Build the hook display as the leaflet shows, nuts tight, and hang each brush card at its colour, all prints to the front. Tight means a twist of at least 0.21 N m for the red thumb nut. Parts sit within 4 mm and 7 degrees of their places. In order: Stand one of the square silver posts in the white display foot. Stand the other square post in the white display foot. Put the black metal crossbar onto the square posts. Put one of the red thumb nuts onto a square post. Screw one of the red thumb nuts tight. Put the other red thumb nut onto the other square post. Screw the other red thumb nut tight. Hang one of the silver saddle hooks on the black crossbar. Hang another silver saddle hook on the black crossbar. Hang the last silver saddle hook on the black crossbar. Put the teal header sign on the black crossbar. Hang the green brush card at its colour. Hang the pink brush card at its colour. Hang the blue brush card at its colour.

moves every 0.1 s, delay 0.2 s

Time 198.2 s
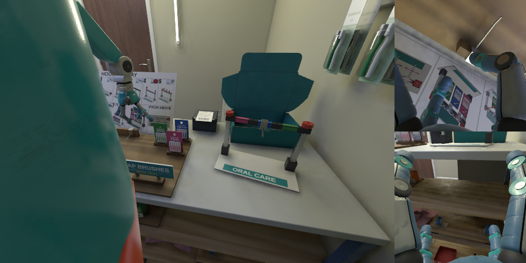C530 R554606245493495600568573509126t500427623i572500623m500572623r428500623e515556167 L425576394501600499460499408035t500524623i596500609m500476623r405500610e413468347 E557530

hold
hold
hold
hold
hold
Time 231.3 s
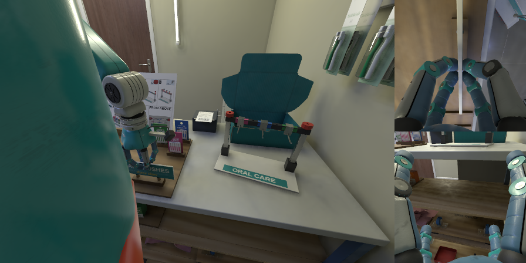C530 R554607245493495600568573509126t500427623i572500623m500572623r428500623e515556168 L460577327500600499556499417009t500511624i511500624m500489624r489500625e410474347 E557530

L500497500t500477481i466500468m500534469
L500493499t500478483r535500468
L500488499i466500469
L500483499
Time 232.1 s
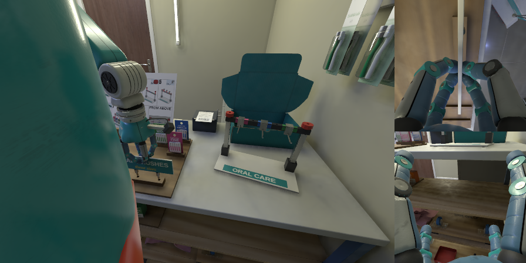C530 R554607245493495600568573509126t500427623i572500623m500572623r428500623e515556168 L460571327500600499556499417004t500508621i508500622m500491622r491500623e411467346 E557530

L500498500
hold
hold
L507498505497501500500
L515495510494501501500
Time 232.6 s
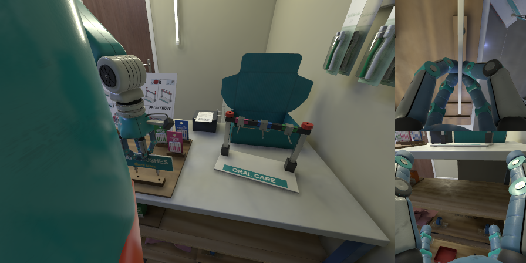C530 R554607245493495600568573509126t500427623i572500623m500572623r428500623e515556168 L460569327500600499556499417004t500508621i508500622m500491622r491500623e411465346 E557530

L527491517491502502500
L537487522489504503500
L544482522487504502500
L548476519487504502500
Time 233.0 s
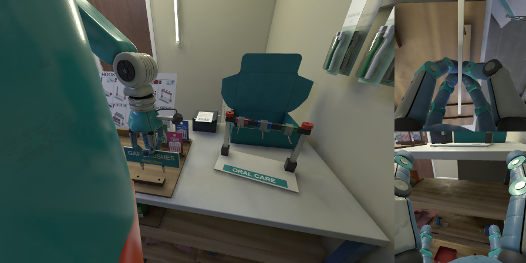C530 R554607245493495600568573509126t500427623i572500623m500572623r428500623e515556168 L467567331498600491555493417004t500508621i508500622m500491622r491500623e413467347 E557530

L548472515490504501500
L548470513493504501500e535520513
Re500501500 L547470511495503501500
L548468509496503500500
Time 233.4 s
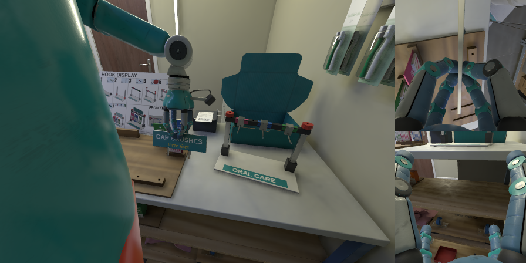C530 R554607245493495600568573509126t500427623i572500623m500572623r428500623e515556167 L487558340494596474549480415004t500508621i508500622m500491622r491500623e423479352 E557530

L548468507499503499500
L547471505501503499500
L548472505504502498500
L550475505506502498500
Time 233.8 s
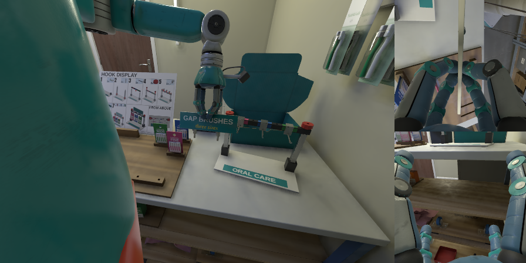C530 R553606245493495600568573509126t500427623i572500623m500572623r428500623e515556167 L508545344492595469545476414004t500508621i508500622m500491622r491500623e440485357 E557530

L552481506509502498500
L552487506512501497500
L549494507515501496500
L544500507515501496500
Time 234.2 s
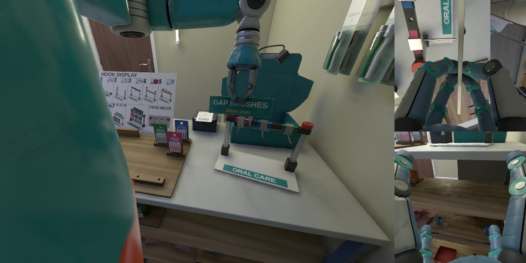C530 R554606245493495600568573509126t500427623i572500623m500572623r428500623e515556167 L530535347493597478542483411004t500508621i508500622m500491622r491500623e461486357 E557530

L533504506512501497500
L521504504509500498500
L509502502
Lt500479484i466499468r535499467
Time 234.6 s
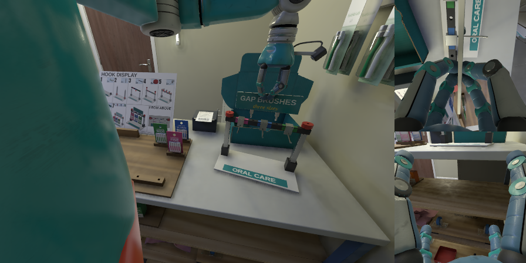C530 R553606245493495600568573509126t500427623i572500623m500572623r428500623e515556167 L549534351498600497540499408004t500508621i508500622m500491622r491500623e478486354 E557530

L499499500
Li466499468r535499467
Li466499468r535499467
L499501500501500500500i466499468r535499467
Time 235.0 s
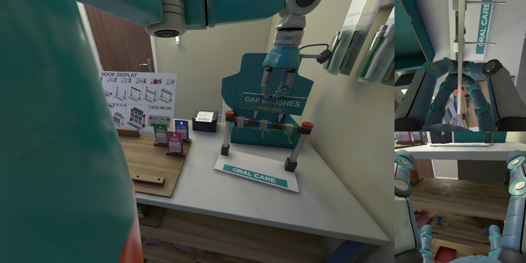C530 R553606245493495600568573509126t500427623i572500623m500572623r428500623e515556167 L552535351499600502540502408004t500508621i508500622m500491622r491500623e480486353 E557530

L498503501i466499468r535499467
L498503501501500500500i466499468r535499467
L499502501501500501500i466499468r535499467
L499502500i466499468r535499467
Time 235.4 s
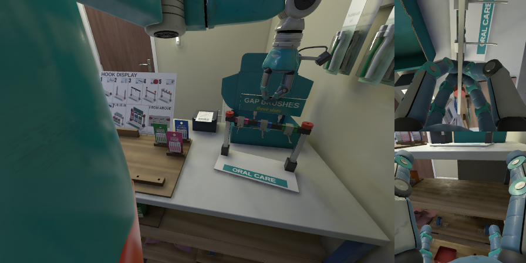C530 R553606245493495600568573509126t500427623i572500623m500572623r428500623e515556167 L551537352499600503540503408004t500508621i508500622m500491622r491500623e480486353 E557530

L500502500i466499469r535499467
L499503500i466499469r535499467
L499503500i466499469r535499467
L499502499t500479485i466499469r535499467
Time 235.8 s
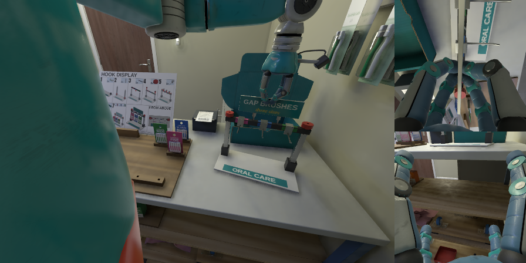C530 R553606245493495600568573509126t500427623i572500623m500572623r428500623e515556167 L551538352498600503540504408004t500508621i508500622m500491622r491500623e480487353 E557530

Li466499469r535499467
Li466498469r535499467
Li466498468r535499466
Li466498468r535498466
Li466498468r535498466
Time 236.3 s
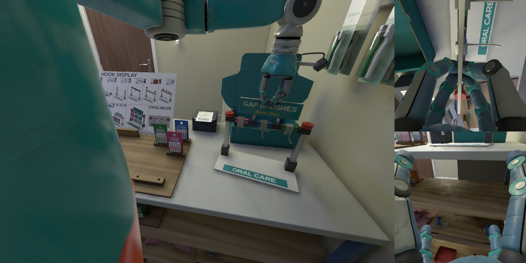C530 R553606245493495600568573509126t500427623i572500623m500572623r428500623e515556167 L551539352498600503540504408004t500508621i508500622m500491622r491500623e480487353 E557530

L499498500i466498468r535498466
Li466498468r535498466
Li466498468r535498466
Li466498468r535498466
Li466498468r535498466
Li466498468r535498466
L499499500i466498468r535498466
L499501500i466498468r535498466
L499504500i466498468r535498466
L499505499i466498469r535498466
L499503499i466498469r535498466
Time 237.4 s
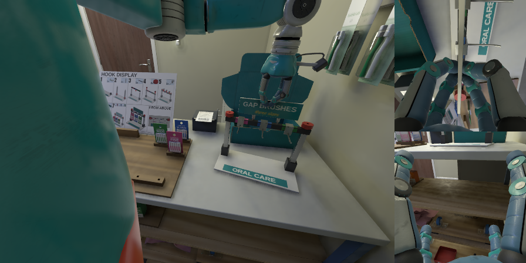C530 R553606245493495600568573509126t500427623i572500623m500572623r428500623e515556167 L551540352498600503540504408004t500508621i508500622m500491622r491500623e480488353 E557530

Li466498469r535498466
Li466498469r535498466
L499499500i466498469r535498466
Li466498469r535498466
Lt500489493i480499487m500520487r521499486
Lt500501500i499500500m500501500r501500500
Lt500501500i501500500m500499500r499500500
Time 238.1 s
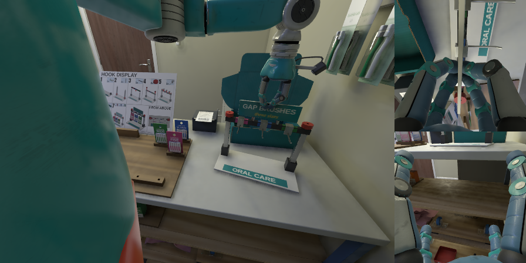C530 R553606245493495600568573509126t500427623i572500623m500572623r428500623e515556167 L551541352498600503540504408004t500508621i508500622m500491622r491500623e479489353 E557530

Lt500502500i502500500m500497500r497500500
Lt500503499i503500499m500497499r497500499
Lt500506500i507500500m500494500r493500500
Lt500507501i508500500m500493500r492500500
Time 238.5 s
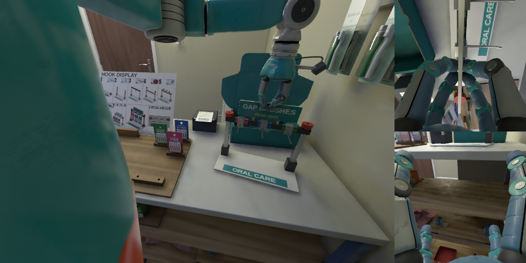C530 R553606245493495600568573509126t500427623i572500623m500572623r428500623e515556167 L551541352498600503540504408009t500512622i511500623m500489623r489500623e480489353 E557530

Lr494500500
Lt500502501i503500500r498500500
Lm500499501
L500495499
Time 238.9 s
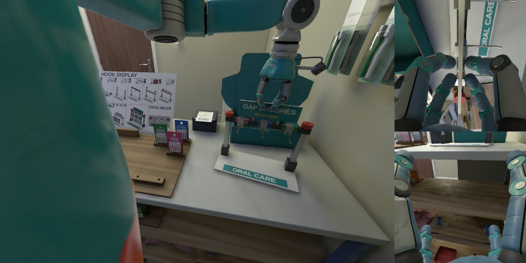C530 R553606245493495600568573509126t500427623i572500623m500572623r428500623e515556167 L551541352498600503540504408022t500518622i518500623m500483622r482500623e480489353 E557530

L500488499
L500483500
L499482500
L499487499
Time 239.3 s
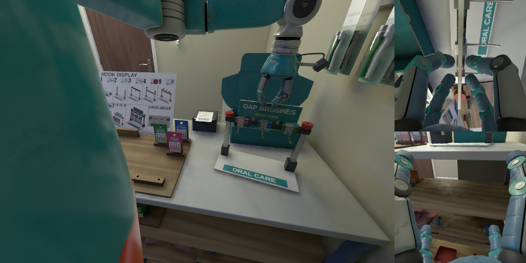C530 R553606245493495600568573509126t500427623i572500623m500572623r428500623e515556167 L551538352498600503540504408023t500518623i518500623m500482623r482500623e480487353 E557530

L499493499
hold
hold
hold
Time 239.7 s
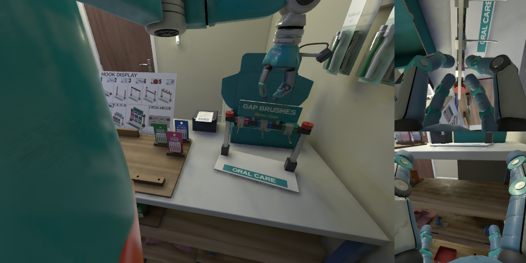C530 R553606245493495600568573509126t500427623i572500623m500572623r428500623e515556167 L551534352498600503540504408023t500518623i518500623m500482623r482500623e480485353 E557530

L492497501500505499500t500498499i498500499m500504498r502500499
L483494503501510499500t500492496i489500495m500513494r511500495
L469492507501517499500t500498499i497500499m500504498r503500499
L457491509501523499500t500493497i489500495m500511495r511500495e453487512
L449494511501525498500t500488494i483500490m500517490r517500490
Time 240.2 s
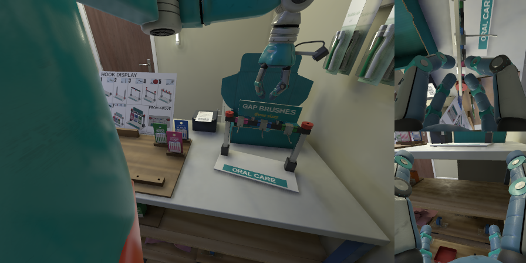C530 R553606245493495600568573509126t500427623i572500623m500572623r428500623e515556167 L548533353499600504533504406017t500516622i516500621m500486621r485500622e476485354 E557530

L446499513501524499500t500503502i505500503m500494503r495500503
L445504514501523500500
L446508513501522500500t500508504m500490505
L446512514501521501500
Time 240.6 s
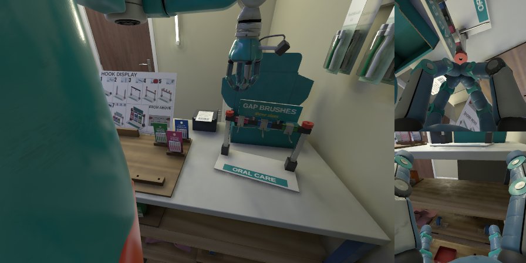C530 R554606245493495600568573509126t500427623i572500623m500572623r428500623e515556167 L524532358503600505494506400007t500511620i510500620m500491620r490500620e447477358 E557530

L447514514501520501500
L448516514500519501500
L448518514500519501500
L448520515500519502500
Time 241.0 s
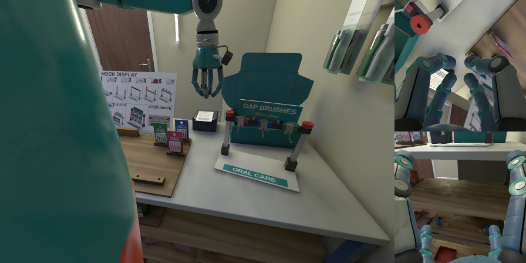C530 R554606245493495600568573509126t500427623i572500623m500572623r428500623e515556167 L503537364504600506467507406019t500517623i516500623m500484623r484500623e430471355 E557530

L449522514500519502500
L450524515500519502500
L452525515499518502500
L455525514499518502500
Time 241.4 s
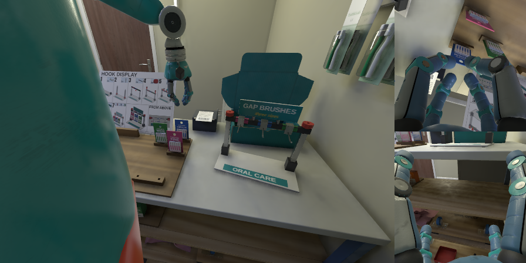C530 R554606245493495600568573509126t500427623i572500623m500572623r428500623e515556167 L478547370503600504439505421020t500517623i517500623m500483623r484500623e415459347 E557530

L460524512499517503500
L470519508499513503500
L481512505499509501500
L491505502
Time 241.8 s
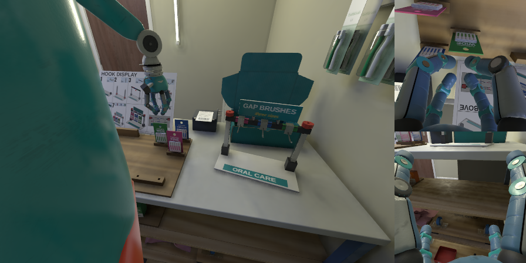C530 R554606245493495600568573509126t500427623i572500623m500572623r428500623e515556167 L462557375501600501422501437020t500517623i517500623m500483623r484500623e414457345 E557530

L497501501500501501500
hold
hold
hold
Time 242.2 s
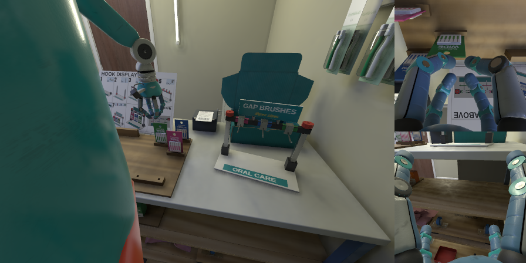C530 R554606245493495600568573509126t500427623i572500623m500572623r428500623e515556167 L456561377499600500417500444020t500517623i517500623m500483623r484500623e413458345 E557530

hold
L501499499
hold
hold
hold
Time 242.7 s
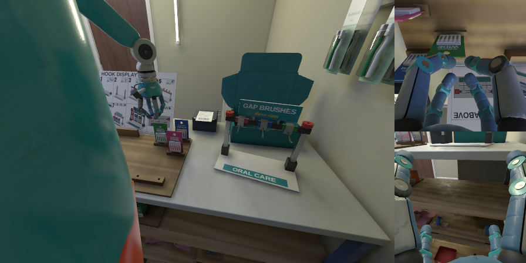C530 R554606245493495600568573509126t500427623i572500623m500572623r428500623e515556167 L457561377499600500417499444020t500517623i517500623m500483623r484500623e413458345 E557530

L500504499
L500509498499500500500
L500514498
L500516498499500500500
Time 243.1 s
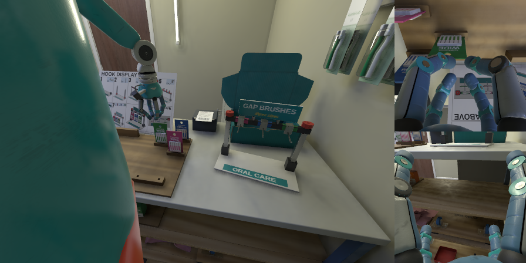C530 R554606245493495600568573509126t500427623i572500623m500572623r428500623e515556167 L457563376499600499417499444020t500517623i517500623m500483623r484500623e413460346 E557530

L500513499
L500507500
L500503499
hold
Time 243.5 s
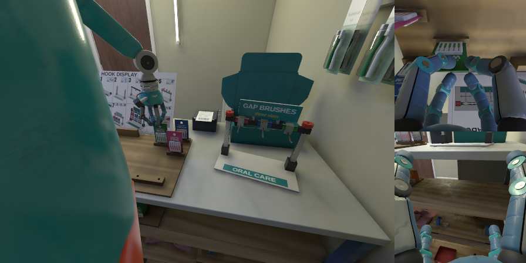C530 R554606245493495600568573509126t500427623i572500623m500572623r428500623e515556167 L457569376499600498417499444020t500517623i517500623m500483623r484500623e414464347 E557530

L499499500
hold
Lt500496500i496500500m500505500r504500500
Lt500495500r505500500
Lt500495500i495500500m500506500r505500500
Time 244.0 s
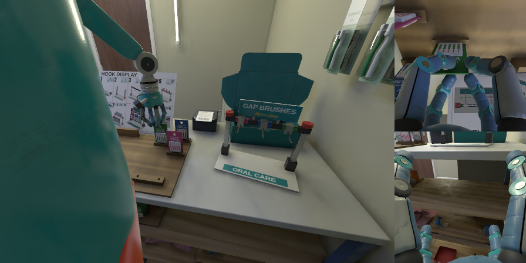C530 R554606245493495600568573509126t500427623i572500623m500572623r428500623e515556167 L457569376499600499417499444019t500516623i516500623m500484623r484500623e414465347 E557530

Lt500495500i495500500m500506500r505500500
Lt500495500i495500500m500506500r505500500
Lt500495500i495500500m500506499r505500500
Lt500500499i495500500m500502499r506500500
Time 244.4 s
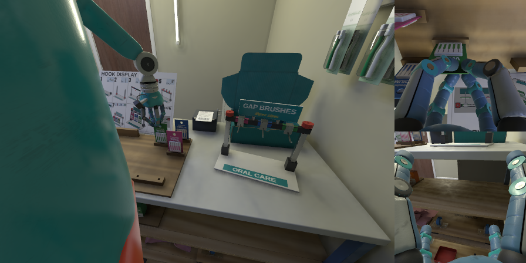C530 R554606245493495600568573509126t500427623i572500623m500572623r428500623e515556167 L457569376499600499417499444006t500510623i511500623m500490624r490500623e414465347 E557530

Lt500495497i493500496m500509495r508500496
Lt500484490i478500485m500524484r522500484
Lt500475482i468500471m500535470r533500470
L500498500t500474479i466500467m500536465r535500466
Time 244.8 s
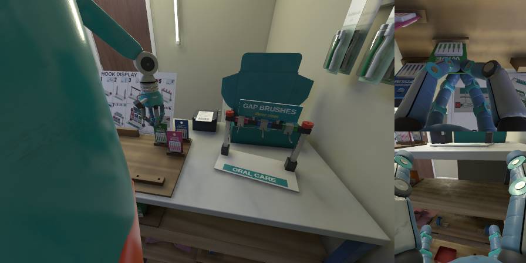C530 R554606245493495600568573509126t500427623i572500623m500572623r428500623e515556167 L457569376499600499417499444003t500509623i508500623m500492624r492500624e414465347 E557530

L500494499t500475480i467500468m500535466r534500467
L500489499i467500469
L500484499t500476481
L500482499
